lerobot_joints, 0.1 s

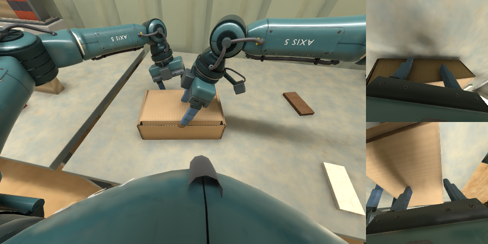R joints 102 24 -97 105 -73 64 -17, 399 33 951, -4 37 -93, -100 -10 1, 80. L joints 91 25 -96 70 -66 79 -133, 528 77 895, -18 -32 -93, 11 -94 31, 70. Torso joints 335. Base. Head 6 51. Camera 105 8 1257, 62 7 -78, 11 -99 0
{"right_j1.pos": 101.7, "right_j2.pos": 23.7, "right_j3.pos": -97.2, "right_j4.pos": 104.7, "right_j5.pos": -73.4, "right_j6.pos": 63.9, "right_j7.pos": -17.4, "right_grip.pos": 73, "left_j1.pos": 91.1, "left_j2.pos": 24.8, "left_j3.pos": -96.4, "left_j4.pos": 69.8, "left_j5.pos": -65.5, "left_j6.pos": 79.5, "left_j7.pos": -133.3, "left_grip.pos": 64, "t1.pos": 335.4, "forward.pos": 0.0, "left.pos": 0.0, "turn_left.pos": 0.0, "pan.pos": 6.1, "tilt.pos": 51.1}

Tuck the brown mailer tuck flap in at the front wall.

{"right_j1.pos": 99.1, "right_j2.pos": 22.5, "right_j3.pos": -96.4, "right_j4.pos": 100.0, "right_j5.pos": -67.6, "right_j6.pos": 67.4, "right_j7.pos": -21.2, "right_grip.pos": 73, "left_j1.pos": 91.2, "left_j2.pos": 24.8, "left_j3.pos": -96.4, "left_j4.pos": 69.8, "left_j5.pos": -65.5, "left_j6.pos": 79.5, "left_j7.pos": -133.2, "left_grip.pos": 64, "t1.pos": 335.3, "forward.pos": -0.2, "left.pos": -0.1, "turn_left.pos": 0.0, "pan.pos": 6.1, "tilt.pos": 51.0}
